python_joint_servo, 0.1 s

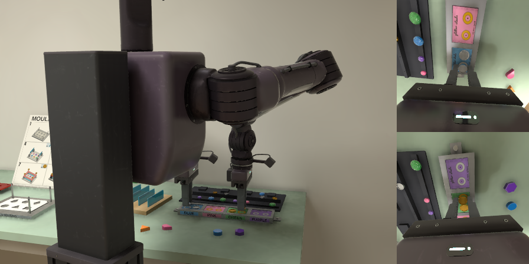R joints 100 24 -121 103 -62 3 64, 440 -93 41, 0 0 -100, -98 -22 0, 22. L joints 101 23 -121 110 -61 0 97, 400 80 39, 0 0 -100, -98 -22 0, 22. Torso joints 718. Base. Camera -701 -565 497, 86 47 -18, 48 -88 -1
right.servo_j([1.744, 0.422, -2.104, 1.797, -1.088, 0.050, 1.123])
right.gripper.move(0.022)
left.servo_j([1.760, 0.402, -2.119, 1.924, -1.068, 0.001, 1.694])
left.gripper.move(0.022)
torso.move(0.718)
base.move(0.000, 0.000, 0.000)

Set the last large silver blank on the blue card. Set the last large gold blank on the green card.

right.servo_j([1.738, 0.420, -2.106, 1.794, -1.085, 0.046, 1.122])
right.gripper.move(0.018)
left.servo_j([1.754, 0.400, -2.122, 1.920, -1.065, -0.003, 1.691])
left.gripper.move(0.018)
